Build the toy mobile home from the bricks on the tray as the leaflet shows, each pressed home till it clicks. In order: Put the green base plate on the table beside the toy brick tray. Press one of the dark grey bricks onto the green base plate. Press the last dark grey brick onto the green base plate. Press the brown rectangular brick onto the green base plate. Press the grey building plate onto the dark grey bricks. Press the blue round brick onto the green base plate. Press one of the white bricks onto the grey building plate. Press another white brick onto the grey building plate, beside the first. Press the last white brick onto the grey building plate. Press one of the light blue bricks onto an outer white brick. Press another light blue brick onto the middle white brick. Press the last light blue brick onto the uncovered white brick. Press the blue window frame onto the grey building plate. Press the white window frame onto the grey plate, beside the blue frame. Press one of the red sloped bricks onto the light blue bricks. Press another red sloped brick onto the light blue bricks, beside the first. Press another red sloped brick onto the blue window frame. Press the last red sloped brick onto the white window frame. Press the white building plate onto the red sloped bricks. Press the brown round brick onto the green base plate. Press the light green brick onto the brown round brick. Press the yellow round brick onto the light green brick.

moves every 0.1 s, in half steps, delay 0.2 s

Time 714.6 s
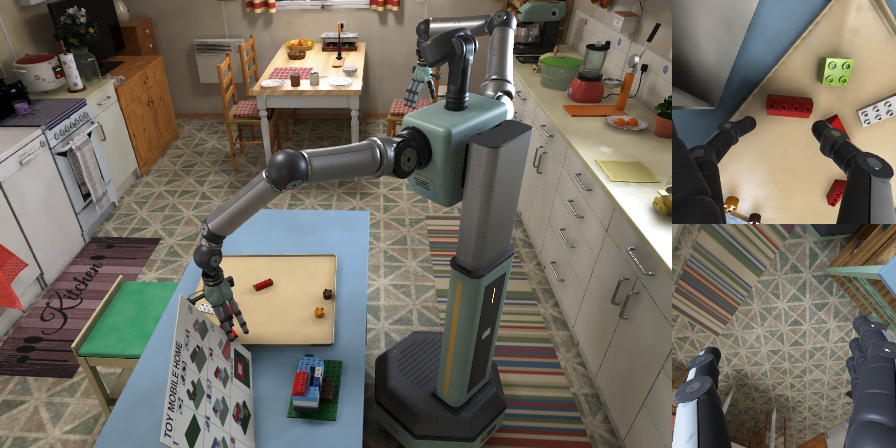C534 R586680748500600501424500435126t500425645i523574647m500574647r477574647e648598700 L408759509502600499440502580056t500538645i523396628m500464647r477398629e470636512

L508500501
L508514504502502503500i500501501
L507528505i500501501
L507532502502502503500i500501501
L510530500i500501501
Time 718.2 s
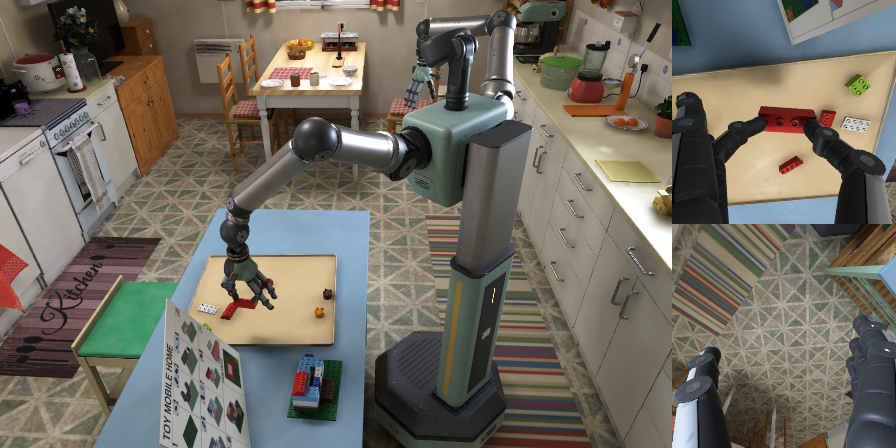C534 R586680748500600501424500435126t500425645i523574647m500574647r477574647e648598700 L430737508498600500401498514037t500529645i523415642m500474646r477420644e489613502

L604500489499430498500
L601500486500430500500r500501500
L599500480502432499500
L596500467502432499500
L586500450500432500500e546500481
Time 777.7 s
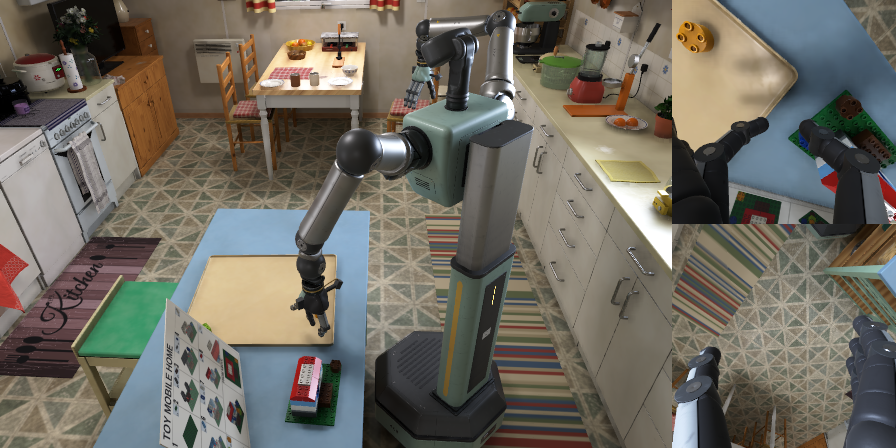C534 R585680748500600501424501435126t500425645i523574647m500574647r477574647e648598701 L477755498501600501553500415031t500525645i523398629m500477646r477400632e513614487

L433496606501524502500
L427498604500524503500
L418498593498524501500
L402498567500524500500
L389496534501524502500
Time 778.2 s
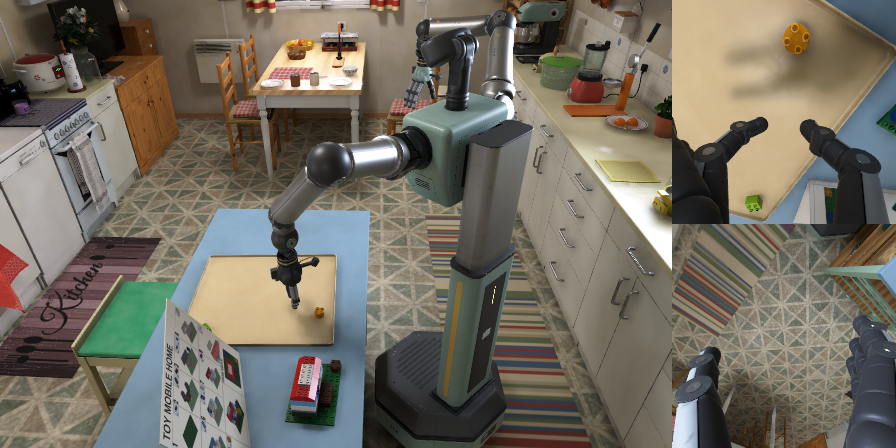C534 R586680748500600501424500435126t500425645i523574647m500574647r477574647e648598701 L454755529501600500529500404032t500525645i523398629m500476646r477400632e492627493

L383496501501524502500
L385498471498524501500
L384496454500524503500
L389496447500524503500
L407498454498520501500
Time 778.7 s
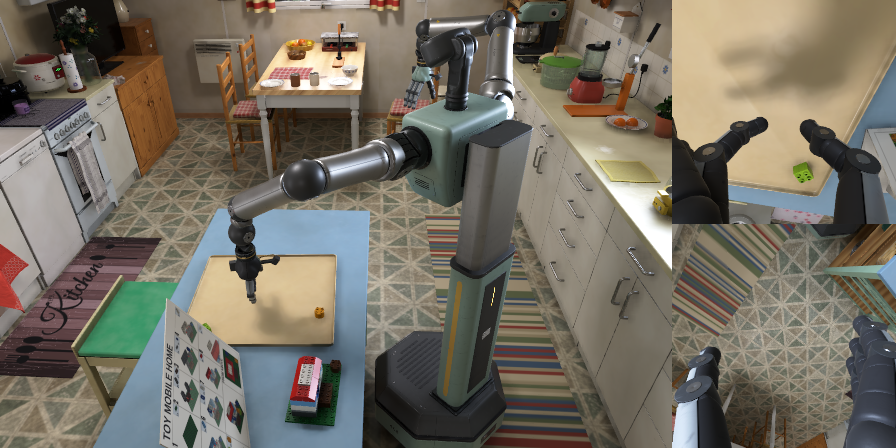C534 R585680748500600501424500435126t500425645i523574647m500574647r477574647e648598700 L425754529501600500509500400032t500525645i523398629m500476646r477400632e481637498

L427500463498516501500
L439500464498514501500
L458502472498508501500
L482506484498504501500
L490504487
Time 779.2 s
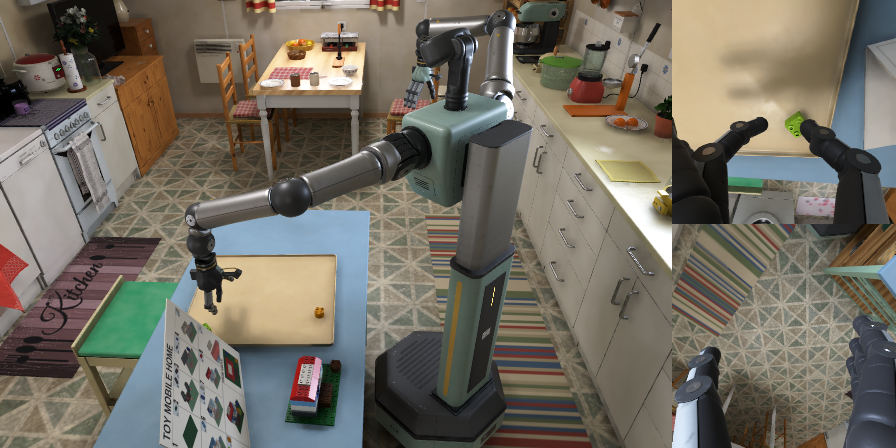C534 R585680748500600501424500435126t500425645i523574647m500574647r477574647e648598701 L400754518502600501493501400032t500525645i523398629m500476646r477400632e471653507

L491504489e471544551
L493504491e469540560
L496510495502498499500e462540581
L503514495e452538604
L493498501498500501500e458522605
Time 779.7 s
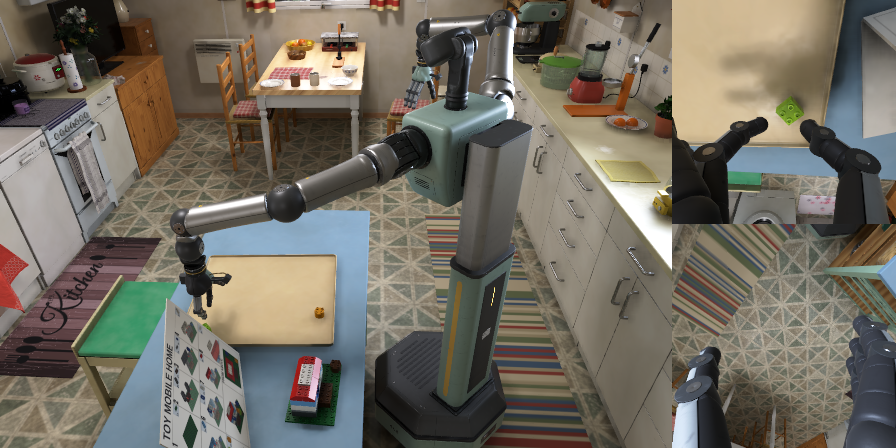C534 R586679748500600501424500435126t500425645i523574647m500574647r477574647e648598701 L395755515502600501492501400032t500525645i523398629m500476646r477400632e467662515

L503500500e467510584
L506498498e479514570
L509502498e492504532
L513510500500500503500e501502502
L525510496
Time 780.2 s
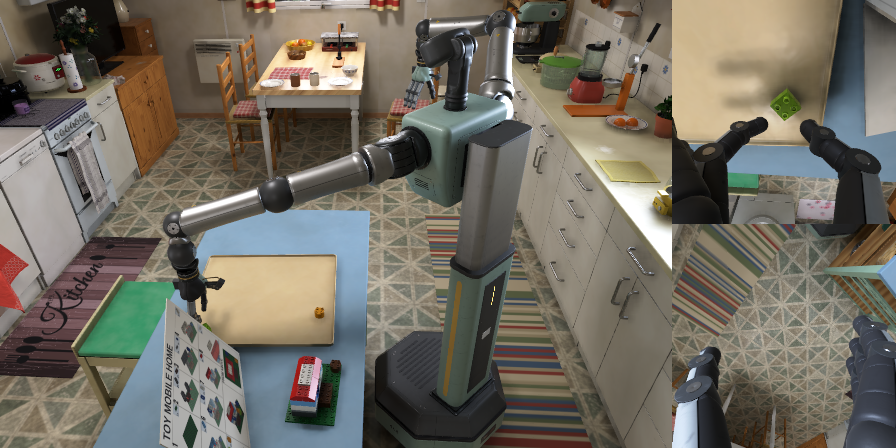C534 R585680748500600501424500435126t500425645i523574647m500574647r477574647e648598700 L390758514503600501492501400032t500525645i523398629m500476646r477400632e459666534

hold
hold
hold
hold
hold
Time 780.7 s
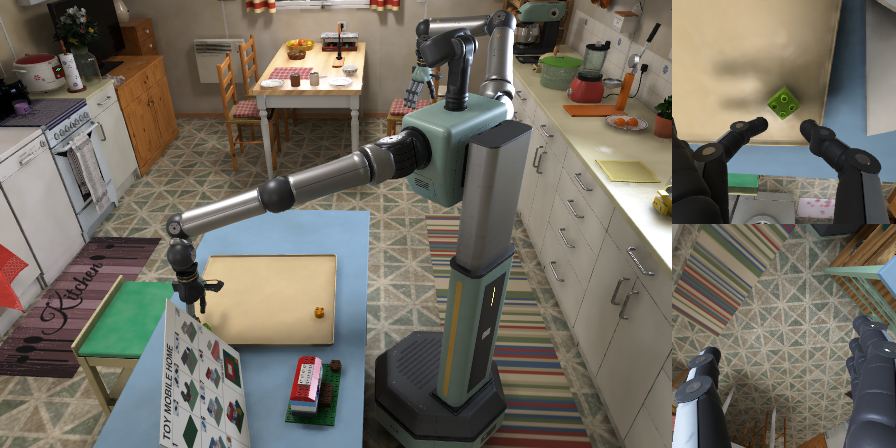C534 R585680748500600501424500435126t500425645i523574647m500574647r477574647e648598700 L389759513503600501492501400032t500525645i523398629m500476646r477400632e460665531

L522516503498500504500
L524532504498498507500
L522534503499498506500
L518530504
L517524505
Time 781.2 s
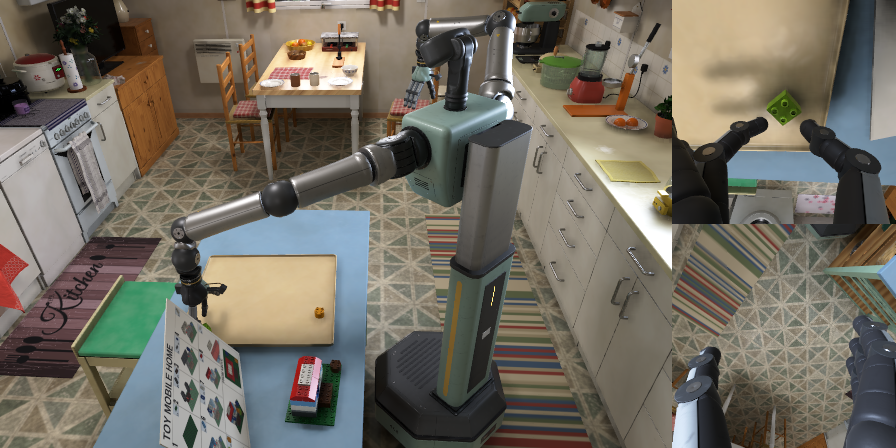C534 R585680748500600501424500435126t500425645i523574647m500574647r477574647e648598700 L390764513500600500492499400032t500525645i523398629m500476646r477400632e462664524

L517518505
L517510505
L517502502
hold
Lt500498500m500501500r500497498
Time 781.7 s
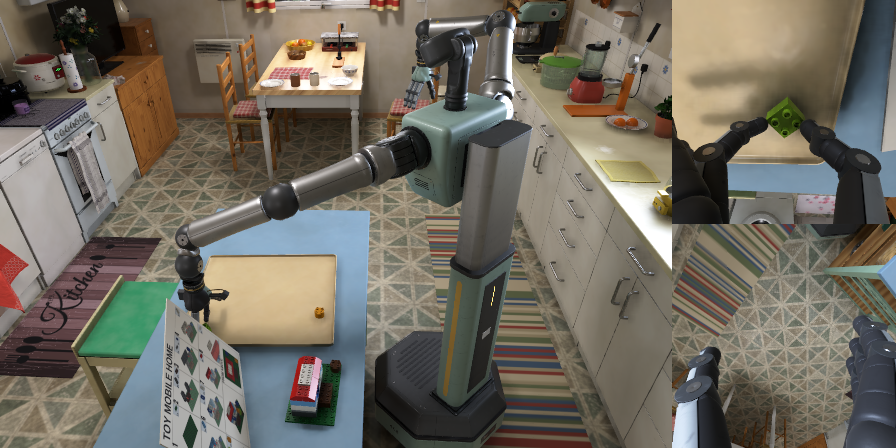C534 R585680748500600501424500435126t500425645i523574647m500574647r477574647e648598700 L390769514499600500492500400032t500525645i523398629m500476646r477400632e462667525

Lt500494500m500505500
Lt500491500m500508500
Lt500489500m500511500
Lt500498499m500502499
Lt500496498i500502502m500507497r500503502
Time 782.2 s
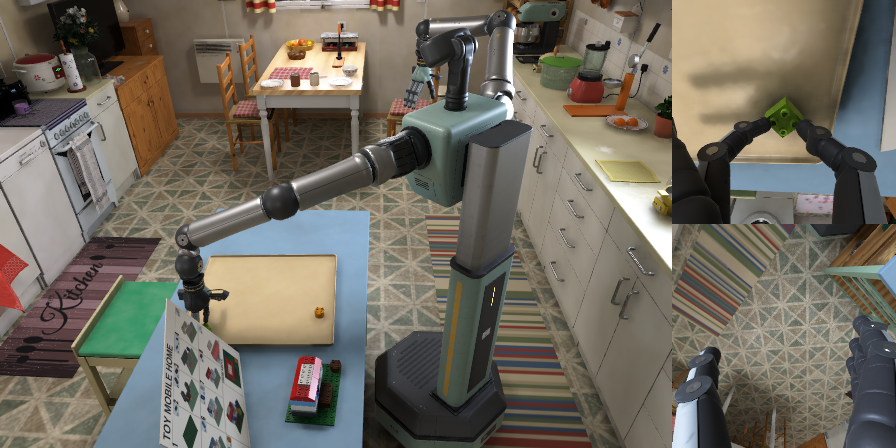C534 R585680748500600501424500435126t500425645i523574647m500574647r477574647e648598700 L390769513499600500492500400023t500521645i523398629m500480647r477398630e462667524

Lt500493497i500505504m500511496r500506505
Lt500492498i500506505m500511497r500506505
Lt500492498i500506505m500512497r500505504
Lt500493498i500506505m500512496r500506505
Lt500492497i500507505m500513495r500507505
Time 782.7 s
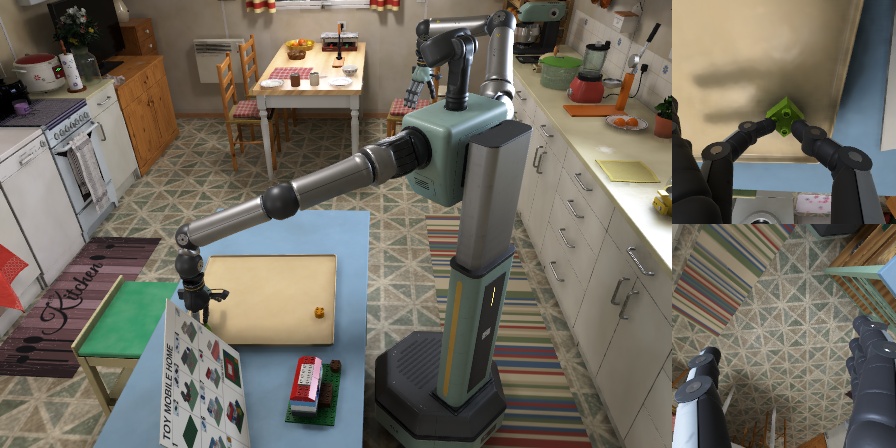C534 R586680748500600501424500435126t500425645i523574647m500574647r477574647e648598700 L390769514499600500492500400014t500516644i523402633m500484646r477403634e462666525

L517498502t500491497i500507505m500515495r500507504
L520480502t500490497m500516494r500505504
L525460503t500489496i500506504m500517493r500506504
L545456508500498500500i500505503r500507504
L561462516500496503500m500516493r500503501
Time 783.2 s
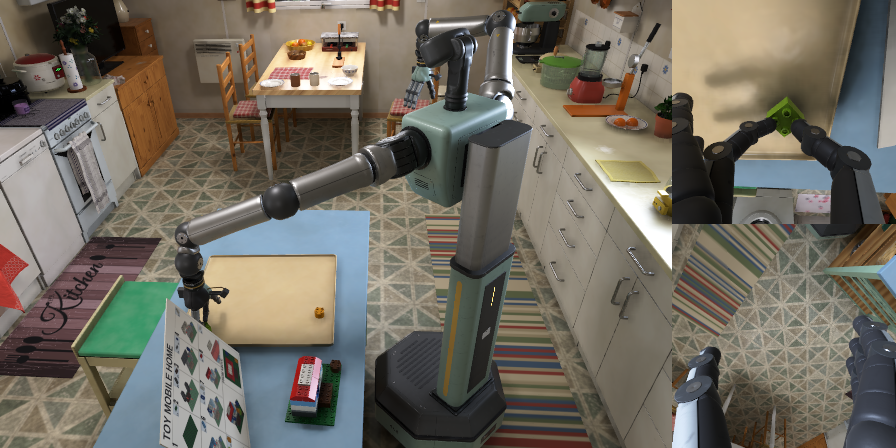C534 R585680748500600501424501435126t500425645i523574647m500574647r477574647e648598700 L391766514499600500492499400014t500516645i523411640m500485646r477410639e463665523

L568468518500492503500t500490496i500503502r500502501
L578476525500488500500i500503502r500503502
L590486531502484499500r500505503
L604490532502478499500i500501500r500503502e537468463
L618490529502476499500e538468465
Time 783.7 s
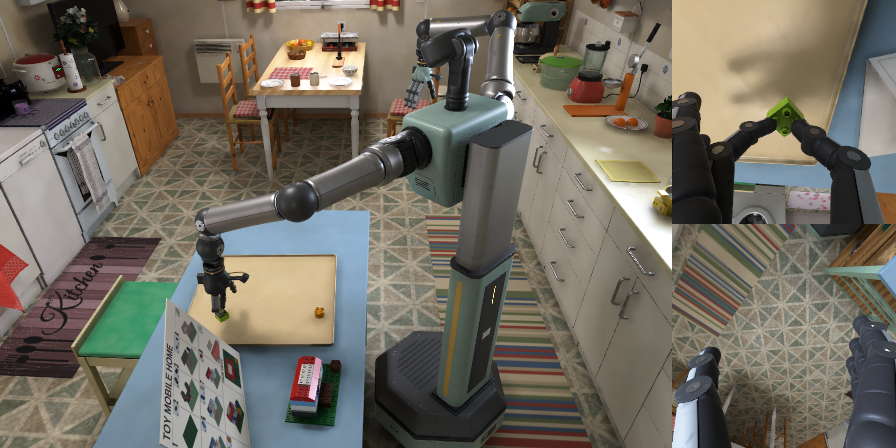C534 R586680748500600501424500435126t500425645i523574647m500574647r477574647e648598700 L408757519497600499500499400014t500516645i523416643m500485646r477417643e475654502

L630490522502474499500
L629490505502474499500i500502501r500499499
L629492480502474499500
L621492453502472499500i500504502e573474460
L608494430502474499500r500501500e578478464
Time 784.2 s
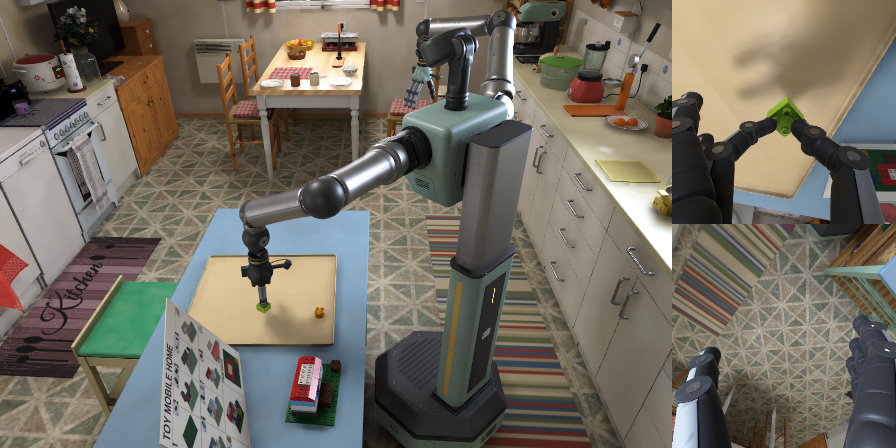C534 R586680748500600501424500435126t500425645i523574647m500574647r477574647e648598701 L444754523498600498526499403014t500516645i523418644m500485646r477419644e497641485

L598494415502474499500e583472470
L591494405500474500500r500503501e581472480
L591492402500474500500e584476484
L590492404502474499500e581478490
L590496404502474499500e558464503
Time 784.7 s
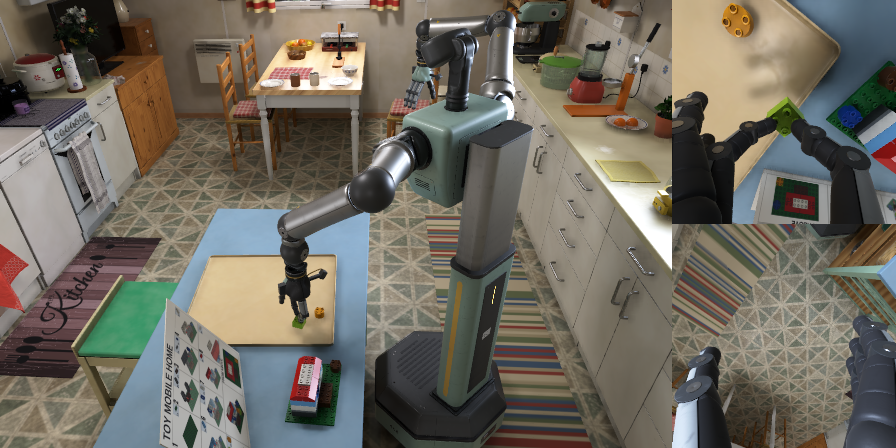C534 R585680748500600501424500435126t500425645i523574647m500574647r477574647e648598700 L471752500498600498550499413014t500516645i523421645m500485646r477421644e526631477

L585502410499478498500e518446516
L572508423499488498500e485442522
L554516442500496500500e464462519
L533526464e452488510
L519526482e454504503
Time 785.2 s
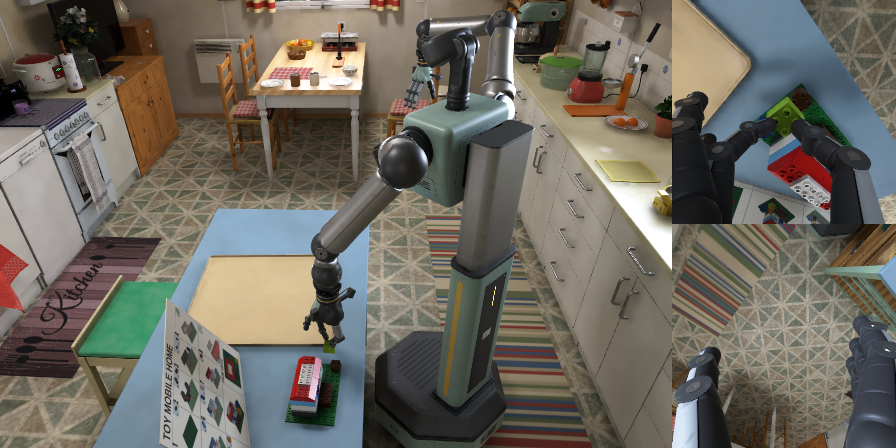C534 R586680748500600501424500435126t500425645i523574647m500574647r477574647e648598701 L490753479499600498563499422014t500516645i523421645m500485646r477421645e536619480

L508514494e469510499
Le479510499
hold
hold
hold
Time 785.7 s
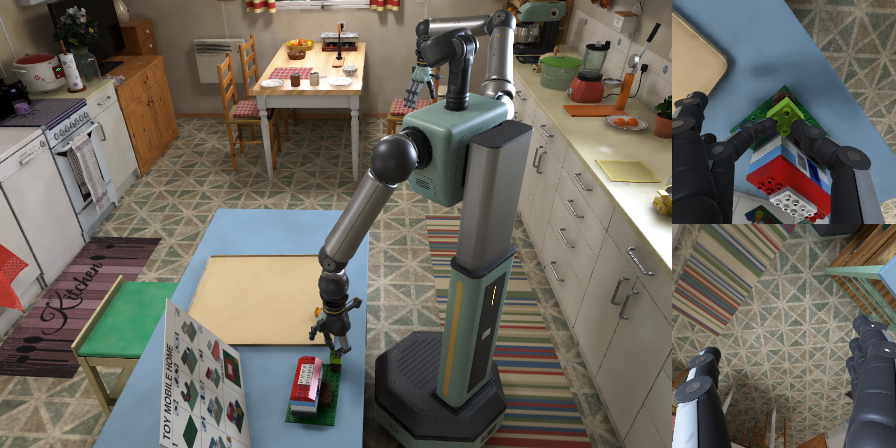C534 R585680748500600501424501435126t500425645i523574647m500574647r477574647e648598701 L493757475499600498563499422014t500516645i523421645m500485646r477421645e531617481

L499508498503500498500e464512500
L496514498503498495500e448514502
L499518498502498496500e448516502
L503518500502500499500e460514501
L504516499
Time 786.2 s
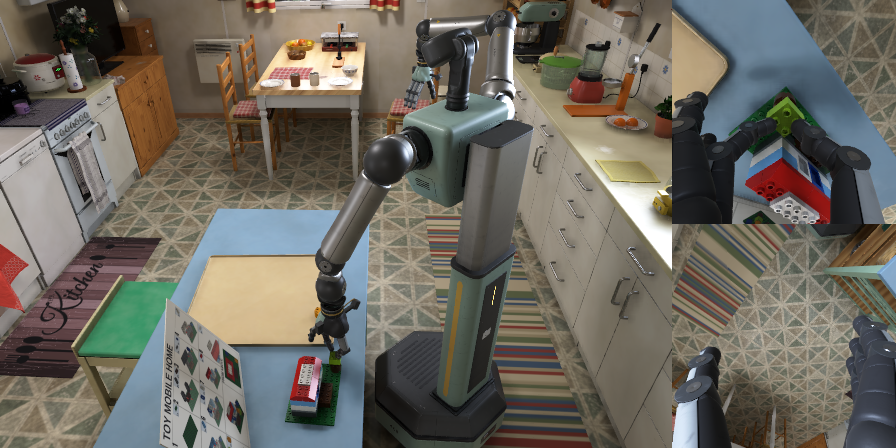C534 R586680748500600501424500435126t500425645i523574647m500574647r477574647e648598701 L492759475502600499563499423014t500516645i523421645m500485646r477421645e527618481

L504512499
L503508500
hold
hold
L503508500
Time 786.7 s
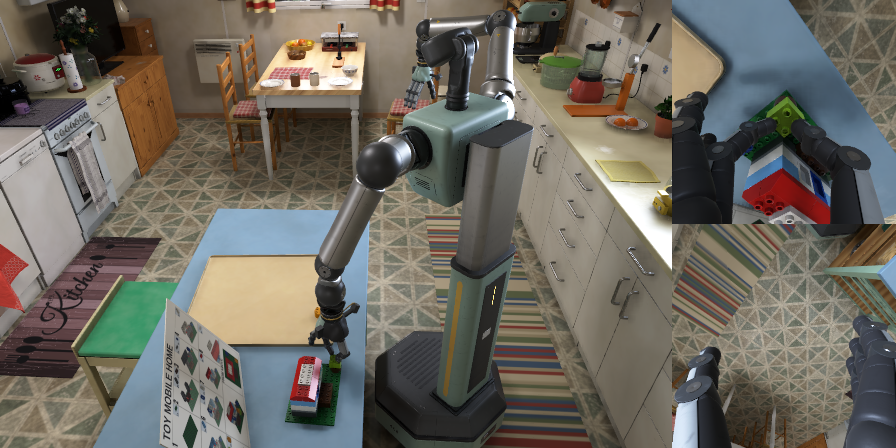C534 R586680748500600501424500435126t500425645i523574647m500574647r477574647e648598701 L492762475502600500563499423014t500516645i523421645m500485646r477421645e523620481

L503514500
L503518500
L504520502
L504520502
hold
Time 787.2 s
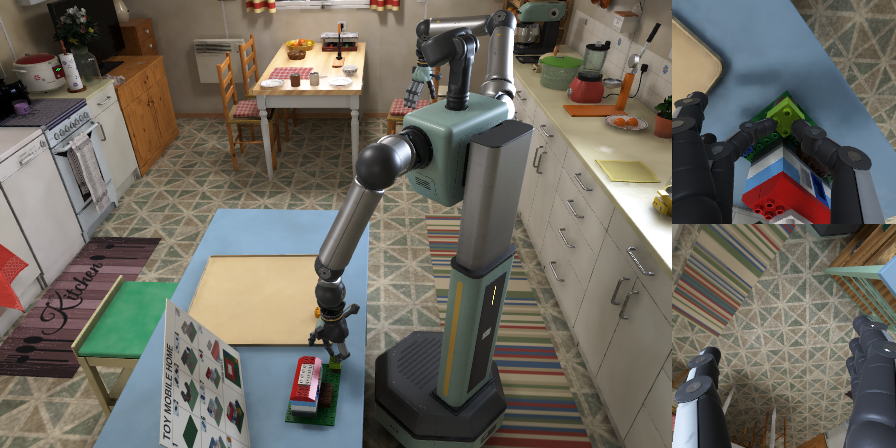C534 R586680748500600501424500435126t500425645i523574647m500574647r477574647e648598701 L492763476502600499563499423014t500516644i523421645m500485646r477421645e523621481

hold
L503508500
L503498500i500501500m500515495r500501500
L503496500t500494498i500495497m500510497r500494497
Lt500501499i500486492m500501499r500484491
Lt500505500i500482489m500495500r500482489
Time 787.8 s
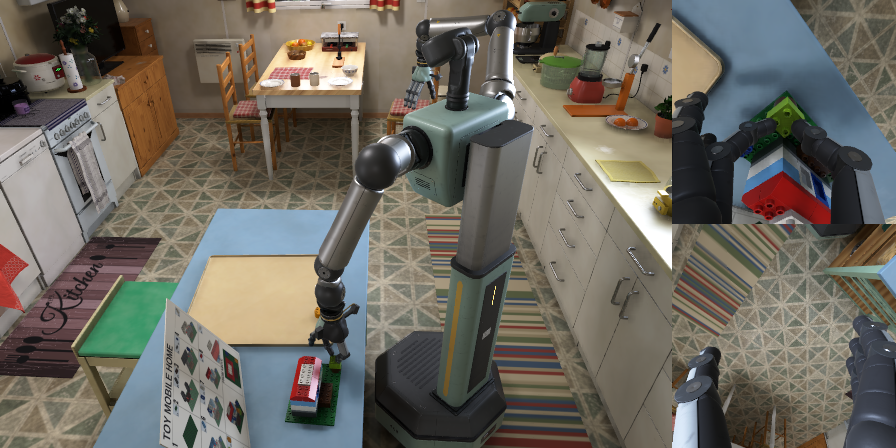C534 R585680748500600501424501435126t500425645i523574647m500574647r477574647e648598701 L492763476502600500563498422014t500516644i523421645m500485646r477422645e523620481

Lt500506501i500483489m500494501r500483489
L504500499t500506501i500487490r500489492
Lt500503501m500497501r500492494
hold
L503498500i500497497
